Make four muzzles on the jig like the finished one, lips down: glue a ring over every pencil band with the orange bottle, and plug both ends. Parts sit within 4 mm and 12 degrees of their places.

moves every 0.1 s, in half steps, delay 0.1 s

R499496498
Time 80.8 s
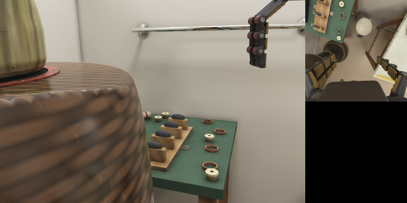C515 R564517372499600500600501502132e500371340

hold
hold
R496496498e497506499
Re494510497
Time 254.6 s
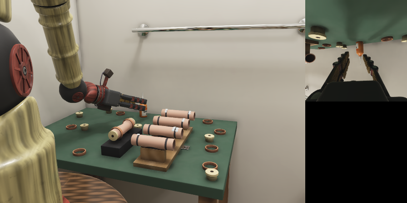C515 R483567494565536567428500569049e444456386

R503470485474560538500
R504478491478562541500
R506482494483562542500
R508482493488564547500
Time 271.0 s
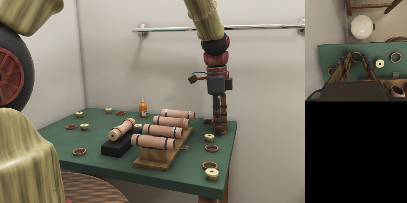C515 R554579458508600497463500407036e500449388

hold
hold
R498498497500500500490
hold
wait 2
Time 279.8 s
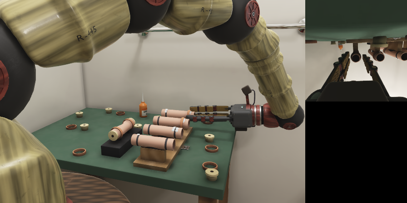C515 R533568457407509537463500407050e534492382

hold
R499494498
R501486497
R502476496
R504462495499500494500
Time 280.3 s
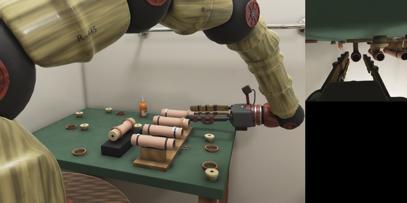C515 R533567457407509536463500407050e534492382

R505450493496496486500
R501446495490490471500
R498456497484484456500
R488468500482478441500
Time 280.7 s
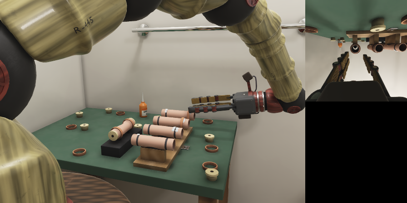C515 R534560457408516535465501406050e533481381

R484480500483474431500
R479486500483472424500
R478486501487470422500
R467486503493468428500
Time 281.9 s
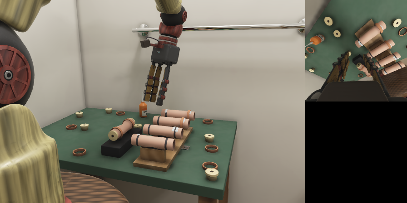C515 R497554467478596485556500417050e479437390

R354516528515424489500
R353522526516424491500
R354526523518424494500
R355526522520422498500
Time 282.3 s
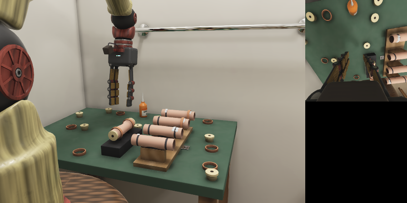C515 R467558473495599486591499458050e460435392

R359526520521424500500
R367526515520428502500
R381528510518434503500
R410528504516448504500
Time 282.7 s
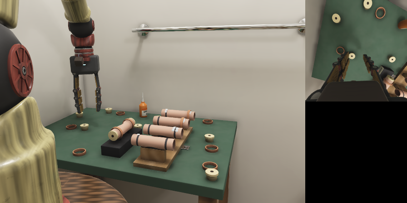C515 R441563477501600497600499505050e445435391

R440530500513464506500
R473524497509482507500
R492518498503494505500
hold
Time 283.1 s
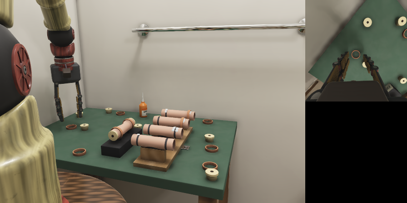C515 R423570478498600507592499539050e439436390

R503500498500500500500
hold
hold
hold
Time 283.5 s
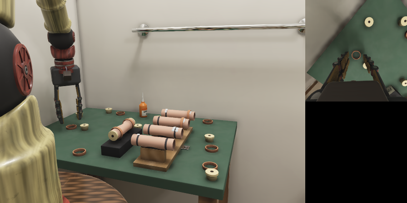C515 R423572477497600508592500540050e439437391

hold
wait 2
R504498500
R506498499
hold
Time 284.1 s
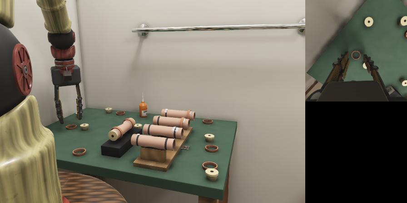C515 R424572478497600508592500540050e439437391

hold
hold
R502504499
R502512499
R502522499
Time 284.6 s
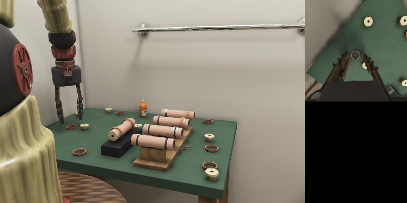C515 R424572478497600508592500540050e439437391

R502526499
R502522499
R502514496501500502480
R502504496
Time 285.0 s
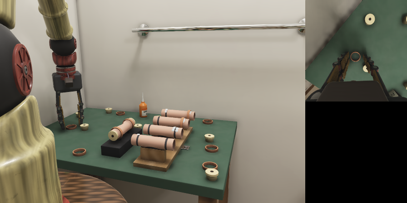C515 R424578478497600507592500540050e439440394

R502500496
hold
hold
R502498499
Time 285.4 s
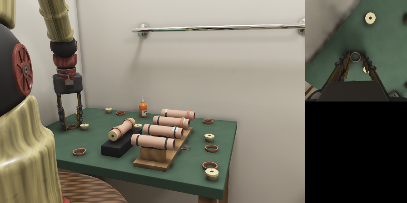C515 R424579478497600508592500540037e439440394

hold
hold
R502498499500500500490
hold
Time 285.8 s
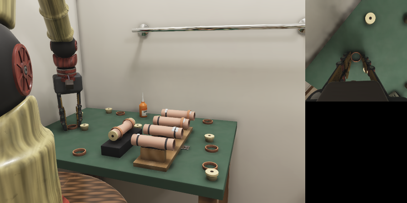C515 R424579478497600508592500540036e439440394

hold
hold
hold
hold
hold
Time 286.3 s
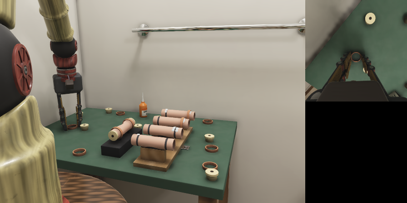C515 R424579478497600508592500540036e439440394

hold
R501496497
R502490496
R505480497497498499500
R518460499488494495500
R535446500477488488500
R557438502463480480500
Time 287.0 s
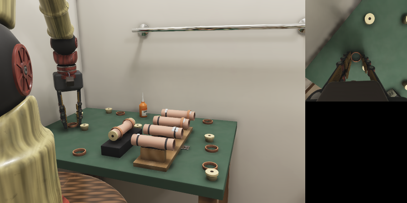C515 R425575477498600505591500541036e439439394

R574436500452472473500
R591446500445468465500
R602460496442466457500
R607480493444466452500
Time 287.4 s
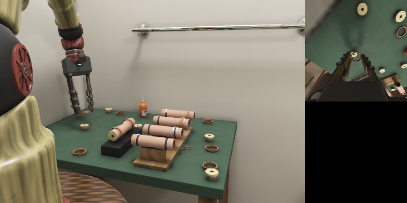C515 R439564478516596476582500557036e439446403

R611494491447466450500
R614504489450464446500
R615506486453464444500
R612508485458464441500
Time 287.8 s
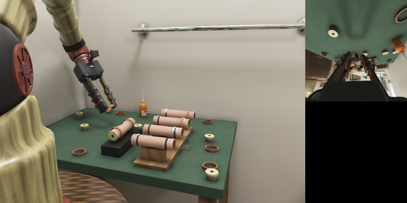C515 R461562477553570453566501575036e437466416

R611510484463466441500
R605514482467468443500
R599516484473472451500
R585516483482478462500
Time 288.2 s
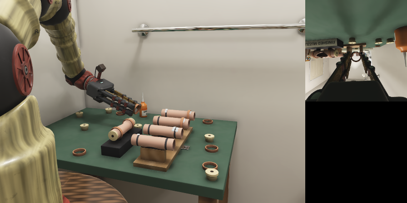C515 R483565475584530455547500588036e436482421

R569514483490486476500
R545508485495492487500
R526504489
R513500495
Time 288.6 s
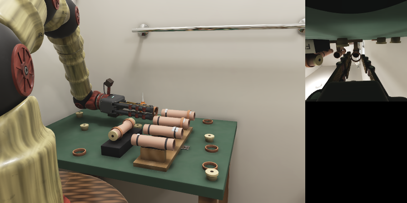C515 R496568472592509462538500593036e440488422

R505498497
hold
hold
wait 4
R502494496501500502500
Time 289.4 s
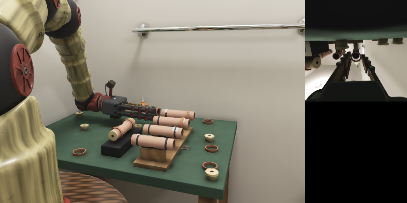C515 R498568471593508463537501593036e441488422

R506494494502498503500
R512494493
R516496491501500502500
R518498492
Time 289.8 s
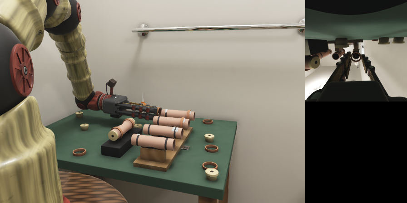C515 R499568470593510464536500593036e442486421

R517498493
R515498494
R510496494
hold
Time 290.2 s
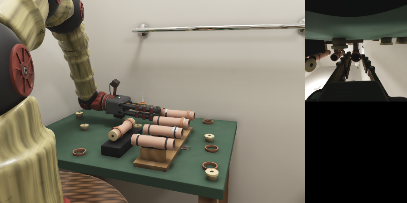C515 R502568470593510463537500593036e443485421

hold
R502498496
hold
hold
R502496499
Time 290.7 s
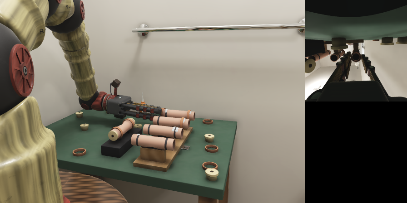C515 R503568469593510463537500593036e444485421

R505496497
R510496494
R518498492
R522498490
R518498492
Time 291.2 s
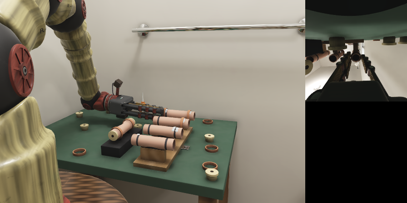C515 R505568468593510463537500593036e445485421

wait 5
R499496498
hold
hold
R502496499
R503496498500500500514
hold
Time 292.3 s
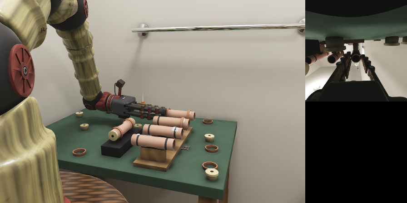C515 R507568468593510463537500593036e446484421

hold
hold
R501498497
hold
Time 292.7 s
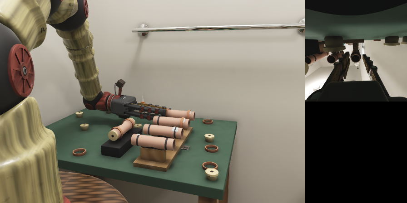C515 R507568468593510463537500593045e446484421

hold
R494494501
R483490507500496500500
R464486518501486502503
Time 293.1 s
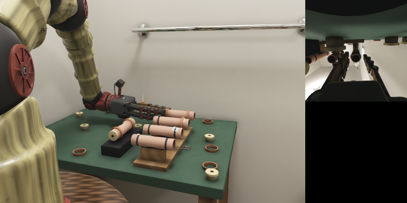C515 R506568468593510464537500593050e446484421

R448486530502472503500
R434490546502454508500
R428496556502438511500
R428500563500426512500
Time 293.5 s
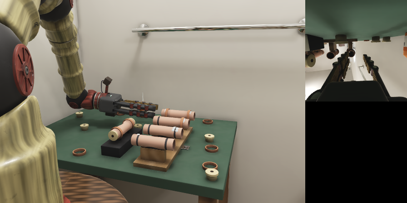C515 R495566476598514487513500599051e438478418

R432506565498420513500
R439510566498422513500
R449510563497428511500
R468512556496442509500
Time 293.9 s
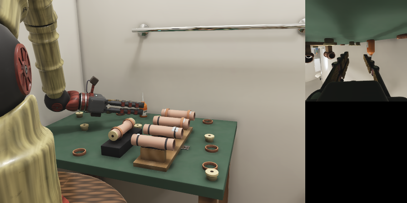C515 R481568489590521539460500592053e431465409

R487510545495458507500
R504508530498478504500
R512504516498490501500
R509500507
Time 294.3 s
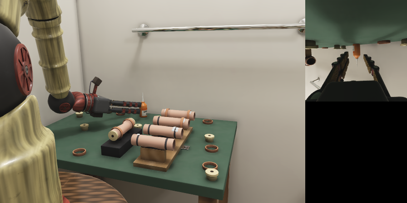C515 R478571498576525559439501579053e434460406

R505496501
hold
hold
hold
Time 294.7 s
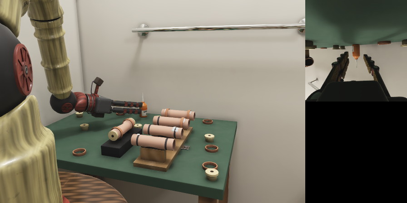C515 R479571498576526560438501578053e435461407

R509500504
R516504511
R525508518
R527508519
R527508519
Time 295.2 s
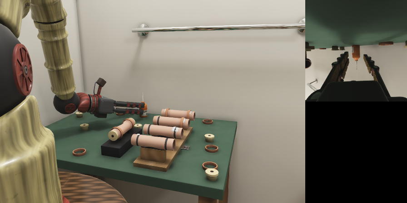C515 R481572501576526560438501578053e437463408

R526506517
R524504514
R517504509501500502475
R509502504
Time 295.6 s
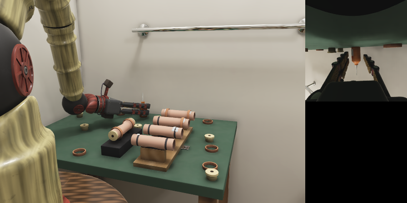C515 R487574505576526560438501578053e440465410

hold
hold
hold
hold
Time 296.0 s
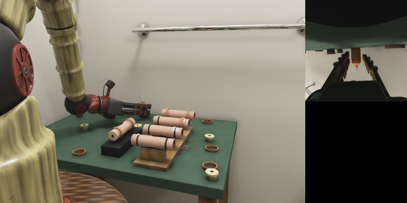C515 R488575505576526560438500578043e441466411

hold
hold
hold
R502496499500500500497
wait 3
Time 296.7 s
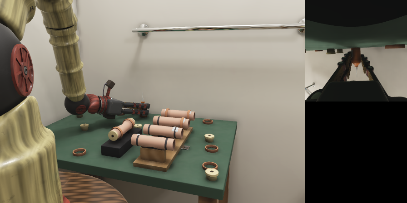C515 R488575506576526560438500578030e441466411

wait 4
R501488497
R501478495
R501462481493504509500
R502454464486510520500
R504444440478520534500
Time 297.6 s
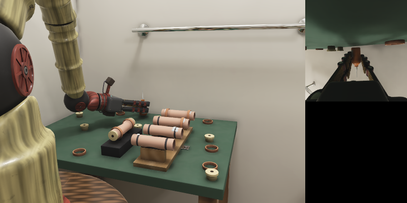C515 R487572504576528559439501579030e441462409

R506450415470526548500
R505456406466530557500
R506462404468530560500
R505470406471530561500
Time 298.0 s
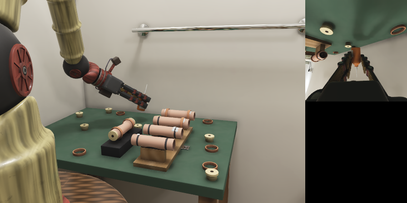C515 R488562489571559539452500588030e445439396

R506472408476528563500
R508472407479528563500
R511470403482530564500
R510472402483530566500
